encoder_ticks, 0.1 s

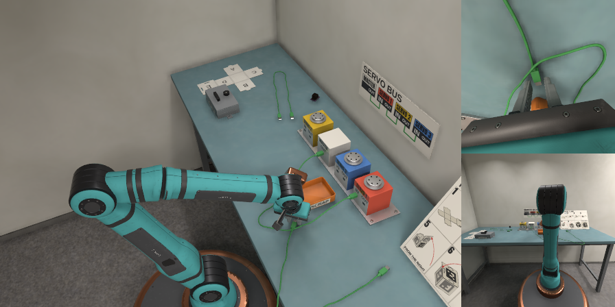R joints 18 -27 137 15 63 -65, 391 -55 827, 19 17 -97, -66 75 0, 25. Base. Camera -64 -803 2000, 24 68 -69, 89 -43 -12
2253,1741,3610,2214,2763,1306,25,0,0,2048

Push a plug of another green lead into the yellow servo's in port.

2265,1740,3622,2216,2755,1292,25,0,0,2048
